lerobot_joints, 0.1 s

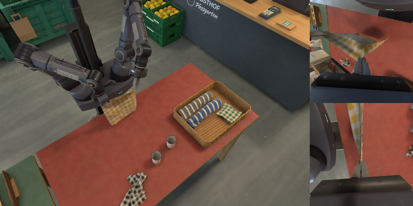R joints 8 12 39 115 -26 69 -47, 342 -124 259, 0 0 -100, 100 0 0, 2. L joints 20 -3 33 126 13 43 -165, 349 90 276, 21 -50 -84, -16 83 -54, 2. Torso joints 536. Base. Camera 1076 -299 1216, -48 35 -80, 61 80 -1
{"right_j1.pos": 8.0, "right_j2.pos": 11.9, "right_j3.pos": 38.6, "right_j4.pos": 114.7, "right_j5.pos": -26.2, "right_j6.pos": 69.0, "right_j7.pos": -46.7, "right_grip.pos": 2, "left_j1.pos": 19.9, "left_j2.pos": -2.7, "left_j3.pos": 32.9, "left_j4.pos": 125.6, "left_j5.pos": 13.4, "left_j6.pos": 42.8, "left_j7.pos": -165.0, "left_grip.pos": 2, "t1.pos": 535.7, "forward.pos": 0.0, "left.pos": 0.0, "turn_left.pos": 0.0}

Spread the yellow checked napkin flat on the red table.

{"right_j1.pos": 8.0, "right_j2.pos": 11.9, "right_j3.pos": 38.5, "right_j4.pos": 114.6, "right_j5.pos": -26.2, "right_j6.pos": 69.0, "right_j7.pos": -46.9, "right_grip.pos": 2, "left_j1.pos": 19.9, "left_j2.pos": -2.6, "left_j3.pos": 32.9, "left_j4.pos": 125.4, "left_j5.pos": 13.1, "left_j6.pos": 42.9, "left_j7.pos": -164.8, "left_grip.pos": 3, "t1.pos": 535.7, "forward.pos": -0.1, "left.pos": 0.0, "turn_left.pos": 0.0}
